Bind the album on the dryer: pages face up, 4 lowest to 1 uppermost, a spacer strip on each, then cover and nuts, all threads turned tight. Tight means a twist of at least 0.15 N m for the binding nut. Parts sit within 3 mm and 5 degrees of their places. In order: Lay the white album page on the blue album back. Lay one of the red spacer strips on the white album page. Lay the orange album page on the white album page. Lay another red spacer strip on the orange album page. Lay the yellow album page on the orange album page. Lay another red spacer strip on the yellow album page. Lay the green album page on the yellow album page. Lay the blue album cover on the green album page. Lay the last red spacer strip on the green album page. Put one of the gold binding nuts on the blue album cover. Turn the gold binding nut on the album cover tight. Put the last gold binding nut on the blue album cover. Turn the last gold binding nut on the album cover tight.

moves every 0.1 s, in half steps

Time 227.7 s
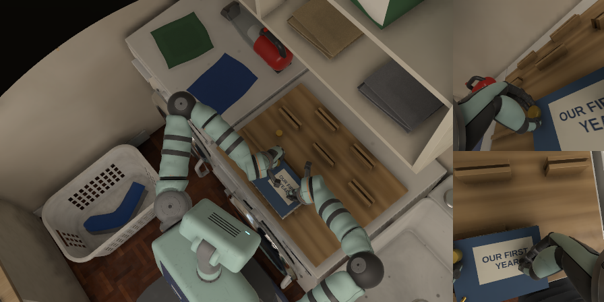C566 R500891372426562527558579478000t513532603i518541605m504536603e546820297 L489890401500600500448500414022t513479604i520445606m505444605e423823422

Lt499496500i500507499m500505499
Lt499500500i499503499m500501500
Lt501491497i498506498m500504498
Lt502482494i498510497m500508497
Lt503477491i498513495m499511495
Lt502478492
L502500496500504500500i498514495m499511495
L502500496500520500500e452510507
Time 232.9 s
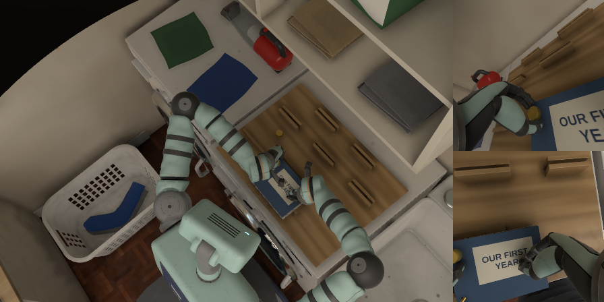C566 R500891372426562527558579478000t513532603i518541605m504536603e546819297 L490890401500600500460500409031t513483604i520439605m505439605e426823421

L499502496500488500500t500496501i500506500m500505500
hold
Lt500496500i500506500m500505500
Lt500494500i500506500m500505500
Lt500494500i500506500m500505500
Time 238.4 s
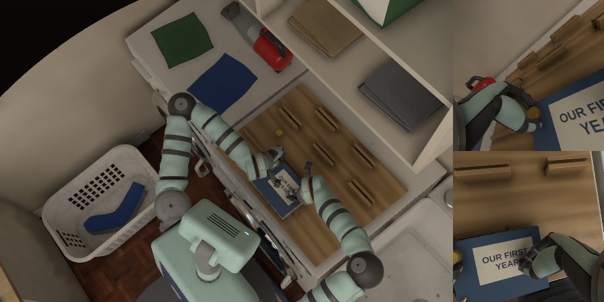C566 R500891372426562527558579478000t513533603i518541605m504536603e546819297 L490890401500600500448500414026t512480605i520443605m506442605e422826423

Lt500493500i500506500m500505500
Lt500498499i500506500m500505500
Li500504500m500505500
Lt501492498i499503499m499501499
Lt502481496i499506498m499504498
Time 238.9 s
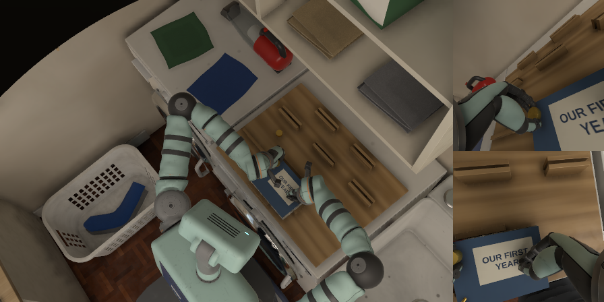C566 R500891372426562527558579478000t513533603i518541605m504536603e546819297 L490890401500600500448500414020t512480605i520448606m506447605e423826423

Lt503473492i498510496m499508496
Lt503472489i498512495m500510495
Lt503473490i497513495m500511495
hold
L502502499500508500500
L502502499500524500500t504473490
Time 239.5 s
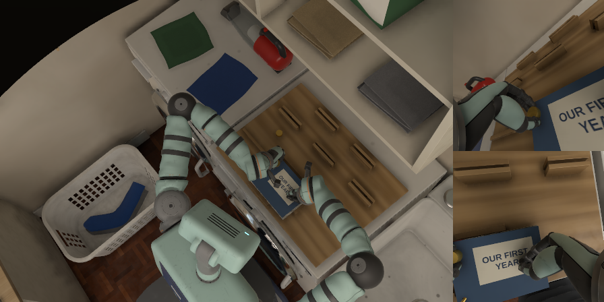C566 R500891372426562527558579478000t513532603i518541605m504536603e546819297 L490890401500600500446500416017t512477605i520448605m506447605e422826423

L502502499500538500500
L502502499500542500500
L503502498500542500500e433508502
L503502498500544500500t499473489
L502502496500544500500
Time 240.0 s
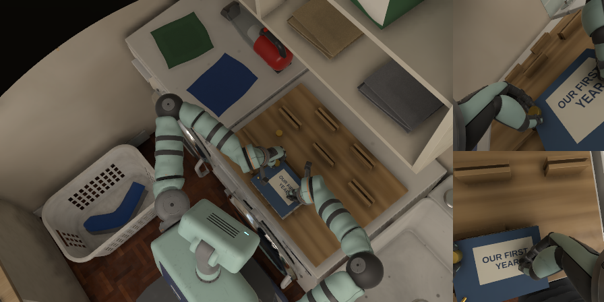C566 R500890372426562527558579478000t513533603i518541605m504536603e546819297 L489890402499600500419499441016t518477605i519447605m505449604e411828424

L503502495502544499500t495473489m500508496
L503502495500542500500
L502502496500542500500t492474490i499514495
L502502499499542498500
L501502502500542500500t490476491m500510496
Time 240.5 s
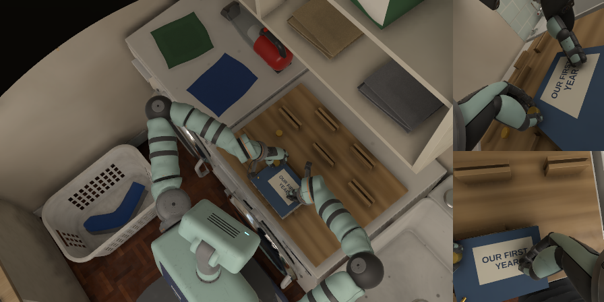C566 R500891372426562527558579478000t513532603i518541605m504536603e546819297 L490890401500600500403500478014t519475604i520449605m505447605e403829423

L501500502500534500500
L501500502500518500500t488477491i498512496
Li498510497m499512495
L501502504
Lt487478490i498509497
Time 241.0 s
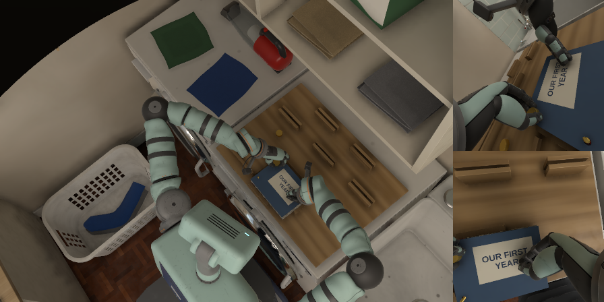C566 R500890372426562527558579479000t513532603i518541605m504536603e546820298 L490890400500600500400500494012t519473604i520450605m505447605e401829423

L500502497500500500500
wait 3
Lt495486495i499504498m500509496
Lt498497499i500501499m500502499
Lt500501500i500499500m500499500
Lt499501500i500499500m500499500
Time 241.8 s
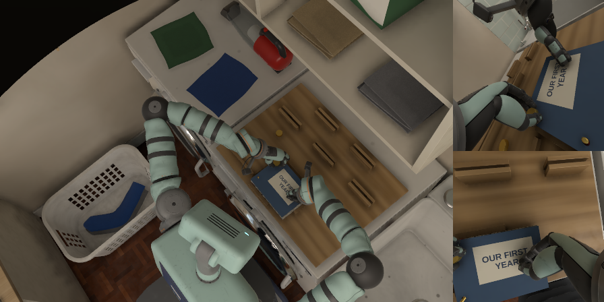C566 R500891372426562527558579479000t513532603i518541605m504536603e546819298 L490890400501600500400501494014t519474604i520450605m505445605e401830423

Lt498501500i500499500m500498500
Lt498502500i500498500m500498500
Lt496506500i500492500m500494500
L502502499t494508500i500489500
Lt494507500i499490500m500497500
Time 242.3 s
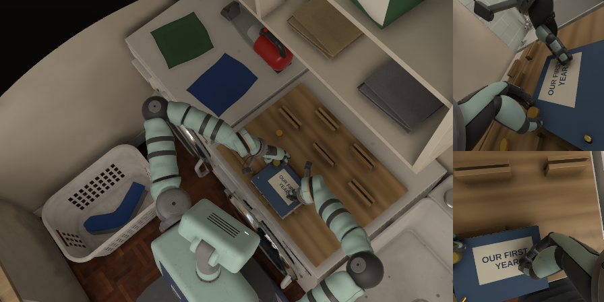C566 R500891372426562527558579478000t513532603i518541605m504536603e546819297 L490890401501600500400501494030t514482605i520440605m505439606e401829423

Lt497503500i500496500
Lt499500500
Li500502500
L502502496500494500500
L502502499501478502500i500501500
L500502500500458503500
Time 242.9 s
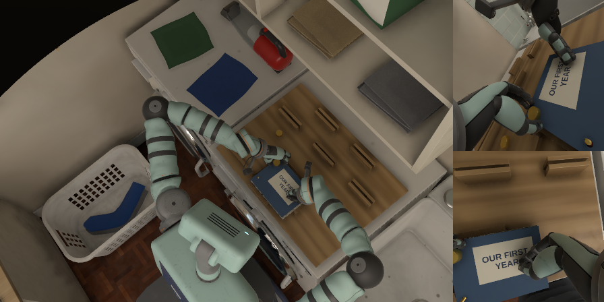C566 R500891372426562527558579478000t513532603i518541605m504536603e546819297 L490890401500600500401500486032t513483605i520439605m505439606e402829423

L500502497498436501500t500499500
L502502496500422500500
L502502496500422500500
L502502496501434502500
L502502496501458502500
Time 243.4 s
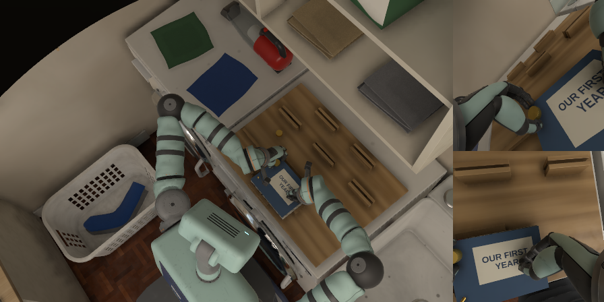C566 R500891372426562527558579478000t513532603i518541605m504536603e546819297 L490890402500600500429500429031t513482605i520439605m505439605e415829424

L501502494500482500500t500496500i500503500m500504500
L501502494500494500500t500495500i500504500m500505500
Lt500495500i500504500m500505500
Lt500495500i500504500m500505500
Lt500494500i500504500m500505500
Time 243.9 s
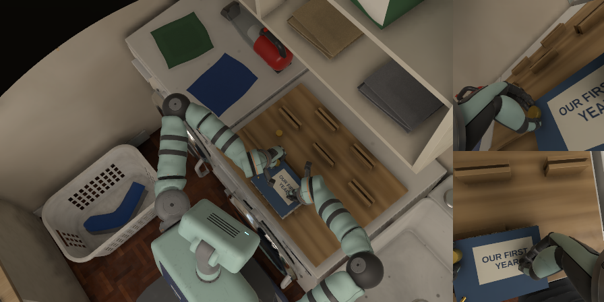C566 R500891372426562527558579478000t513532603i518541605m504536603e546819297 L490890401500600500435500424023t512479605i520444605m505444605e417829424

Lt500497500i500504500m500505500
Lt500499499i500505500m500501499
Lt501491497i499502499m500504498
Lt502481495i499506498m500507497
Lt503473490i498510496m500511495
Lm499511495
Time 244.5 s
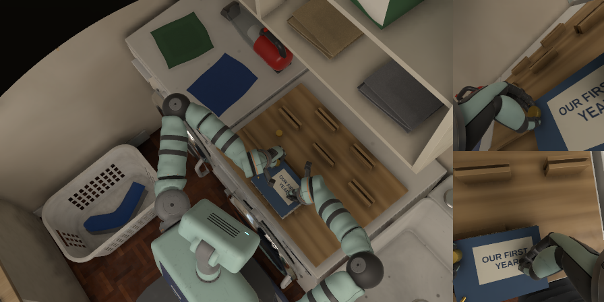C566 R500891372426562527558579478000t513532603i518541605m504536603e546819297 L489890401500600500435500424017t512476604i520447605m506447605e417829424

Lm499512495
L503500498500504500500t503475491i498511496
L503500498500520500500
L503500498500536500500
L502502496500542500500
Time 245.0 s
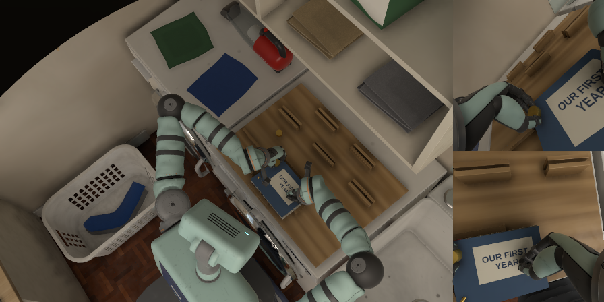C566 R500891372426562527558579478000t513532603i518541605m504536603e546819297 L489890402499600500423499437017t515476605i519447605m504448605e413830424

L502502496502542499500
L502502496500542500500t498475490m500510495
L503502495500544500500e444496493
L503500495499544498500t494476491m501509496
L503500495499542498500
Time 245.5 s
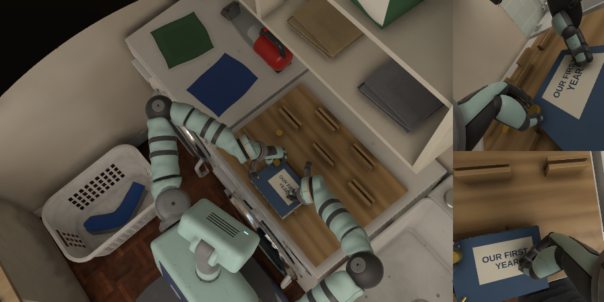C566 R500891372426562527558579478000t513532603i518541605m504536603e546819297 L489890402500600500404500472016t520476604i519445605m504449605e404830423

L505500493500542500500t491476491i499513496
L505500493500544500500
L505502491500544500500
L504500489500538500500t503478491i499515495
L500500487497522500500t510485494i499512496m500505498
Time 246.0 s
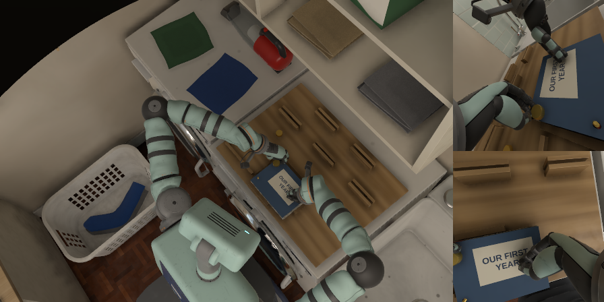C566 R500891372426562527558579478000t513532603i518541605m504536603e546819297 L491890402501600500400500508000t505458598i520449604m505454603e400830423

hold
Lt509493498m499507497
Lt509493498i498511497m499508497
L499500496500500500500m499509496
Lt509492497i498512496m499510495
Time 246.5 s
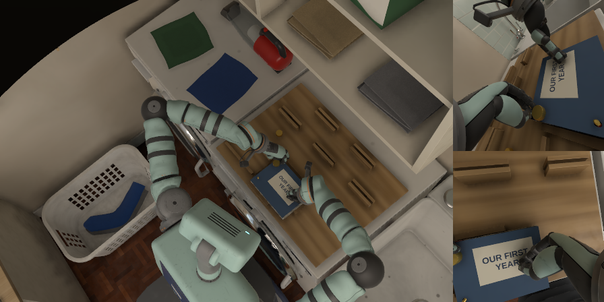C566 R500891372426562527558579478000t513532603i518541605m504536603e546819297 L491890403502600500400501510000t507457599i519450605m506452605e400830423

Lt508491497i499512496m499511495
hold
L499500496500500500500i498512495
Lt507490496i497513495m498512494
L498502494
Lt506491495
hold
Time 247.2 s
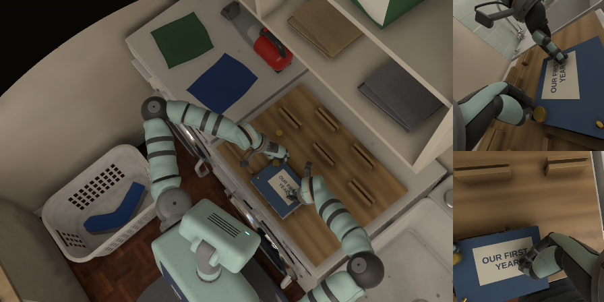C566 R500891372426562527558579478000t513532603i518541605m504536603e546819297 L491889403502600500401502510000t509456599i519452605m505452606e400830423

hold
Lt505496497i499509497m500509495
Lt504509501i500500499m500499498
Lt504523504i501490500m500489500
Lt503527505i501488500m500486501
Lt504530506i500488500
Lt503527504i500494500
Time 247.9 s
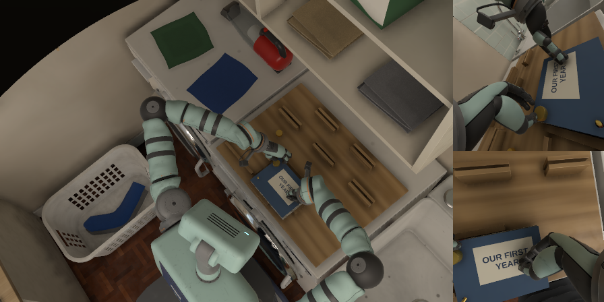C566 R500890372426562527558579479000t513533603i518541605m504536603e546819297 L491888403503600500401502510019t513471601i520440605m505440606e399829422

Lt502524504m500499500
Lt501518503m500501499
Lt499498501i500501500
Lt498491500
L499502493500488503500t499490500
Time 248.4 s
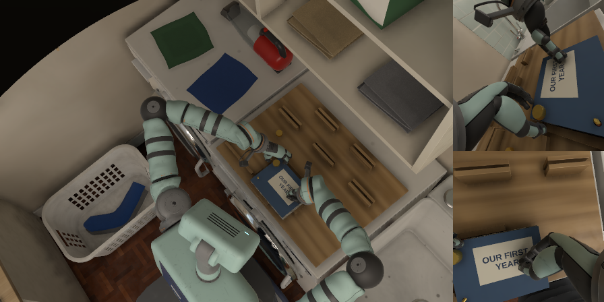C566 R500891372426562527558579478000t513532603i518541605m504536603e546819297 L490890403502600500400502510037t513489605i520439605m505439605e400830423

L497506487498470504500
L497508487498448504500
L498504491500428503500
L499502493501418502500
L501500492502414499500
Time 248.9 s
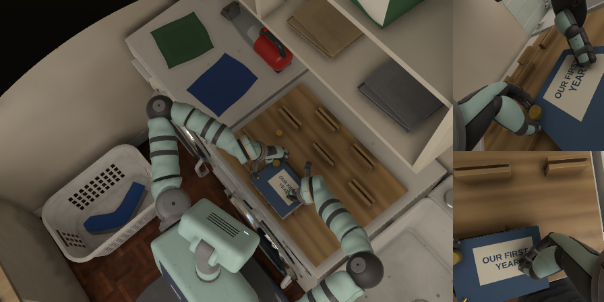C566 R500891372426562527558579478000t513533603i518541605m504536603e546819297 L489890402499600499409499458031t509483605i520439605m505439605e406830424

L502500493502418499500
L503502495500424500500t502499499
L502502496501444502500
L501502494501470502500t500499499i500499500
Lt499496500i500504500m500505500
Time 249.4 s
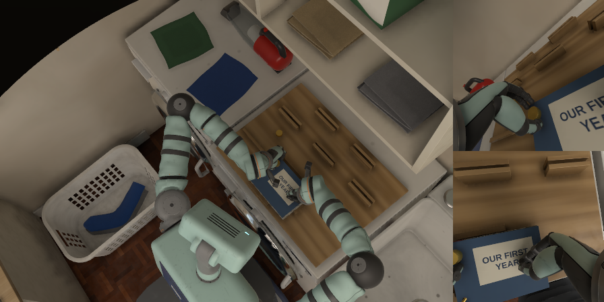C566 R500891372426562527558579478000t513532603i518541605m504536603e546819297 L490890401500600500447500415030t513482604i520439605m505439605e421828423

L499500496500496500500
Lm500505500
Lt500502500i500504500m500505500
Lt500502500m500505500
Li500504500m500505500
